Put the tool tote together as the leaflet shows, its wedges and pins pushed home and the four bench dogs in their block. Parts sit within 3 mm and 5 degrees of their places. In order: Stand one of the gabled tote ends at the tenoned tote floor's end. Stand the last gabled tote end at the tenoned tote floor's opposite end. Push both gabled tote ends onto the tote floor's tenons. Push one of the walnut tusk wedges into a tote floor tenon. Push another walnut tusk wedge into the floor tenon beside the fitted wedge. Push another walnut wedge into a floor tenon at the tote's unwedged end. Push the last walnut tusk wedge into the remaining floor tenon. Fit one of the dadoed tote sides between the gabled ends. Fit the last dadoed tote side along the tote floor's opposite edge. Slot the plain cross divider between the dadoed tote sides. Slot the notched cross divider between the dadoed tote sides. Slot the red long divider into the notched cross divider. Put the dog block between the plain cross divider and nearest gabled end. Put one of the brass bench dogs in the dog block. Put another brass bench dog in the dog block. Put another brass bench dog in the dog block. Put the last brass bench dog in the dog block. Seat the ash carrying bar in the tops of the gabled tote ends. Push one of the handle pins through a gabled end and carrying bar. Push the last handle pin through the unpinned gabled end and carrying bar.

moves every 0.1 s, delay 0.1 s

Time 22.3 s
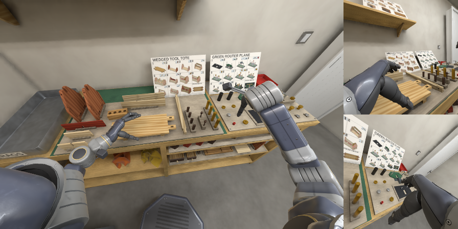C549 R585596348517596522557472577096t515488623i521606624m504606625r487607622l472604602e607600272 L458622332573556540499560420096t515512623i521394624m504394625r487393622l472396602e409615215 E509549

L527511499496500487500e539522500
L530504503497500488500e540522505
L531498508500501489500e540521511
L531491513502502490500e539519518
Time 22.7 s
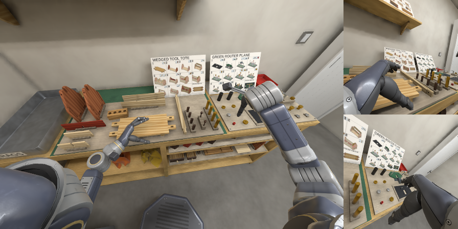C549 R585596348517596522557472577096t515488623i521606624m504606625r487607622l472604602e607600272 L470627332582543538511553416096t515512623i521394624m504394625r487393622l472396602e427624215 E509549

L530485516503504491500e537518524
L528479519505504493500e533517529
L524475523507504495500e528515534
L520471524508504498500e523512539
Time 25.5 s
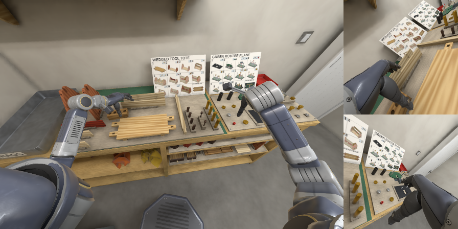C549 R585596348517596522557472577096t515488623i521606624m504606625r487607622l472604602e608600271 L431624370514596525455528415096t515512623i521394624m504394625r487393622l472396602e400615267 E509549

L498500499
hold
hold
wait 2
L503492496499496501500
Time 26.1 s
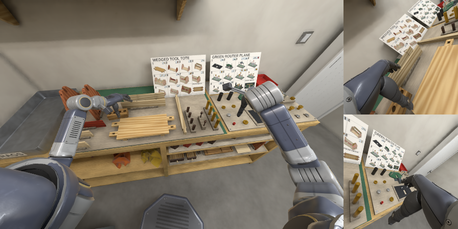C549 R585596348517596522557472577096t515488623i521606624m504606625r487607622l472604602e608600271 L429625370513596524456527415096t515512623i521394624m504394625r487393622l472396602e399614267 E509549

L507485493498491501500
L511479491497486500500
L513476490497484500500
L513474489497483500500
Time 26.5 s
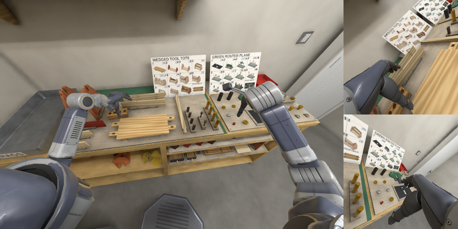C549 R585596348517596522557472577096t515488623i521606624m504606625r487607622l472604602e608600271 L432619368509597522467524409096t515512623i521394624m504394625r487393622l472396602e399613268 E509549

L513474489497482500500
L513474490496482500500
L513474490496483500500
L513474489496483500500e497476531
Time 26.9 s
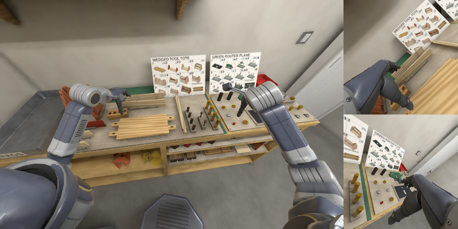C549 R585596348517596522557472577096t515488623i521606624m504606625r487607622l472604602e607600271 L437608363504598519492520402096t515512623i521394624m504394625r487393622l472396602e398609275 E509549

L513474489496483500500
L513474489496482500500
L513474489496482500500
L513474490497483500500e506462534
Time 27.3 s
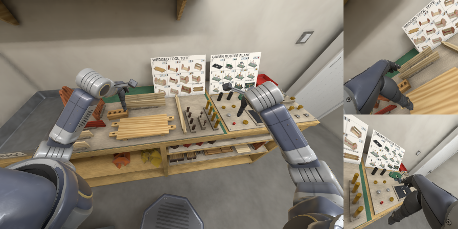C549 R585596348517596522557472577096t515488623i521606624m504606625r487607622l472604602e608600271 L443597359499599514518514403096t515512623i521394624m504394625r487393622l472396602e398599289 E509549

L512476490497484500500e501455528
L509481492497487501500e500456521
L506486494497491500500e497460512
L503492496498495500500e496474505
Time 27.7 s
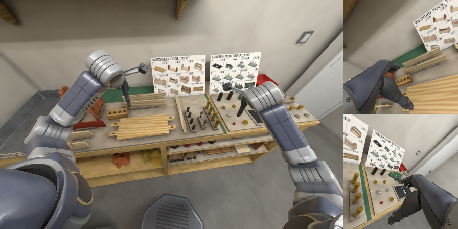C549 R585596348517596523557472577096t515488623i521606624m504606625r487607622l472604602e607600271 L447587355496599509541510409096t515512623i521394624m504394625r487393622l472396602e399581301 E509549

hold
hold
hold
B502503504
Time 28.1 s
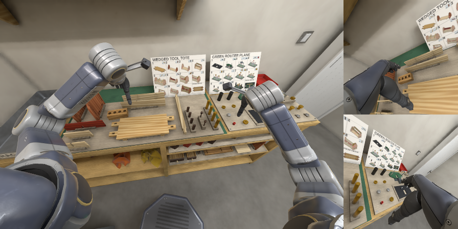C549 R585596348517596522557472577096t515488623i521606624m504606625r487607622l472604602e607599271 L448585354495600508545509411096t515512623i521394624m504394625r487393622l472396602e398574303 E509549

B510511517
B519523535
B527534550
B531540559
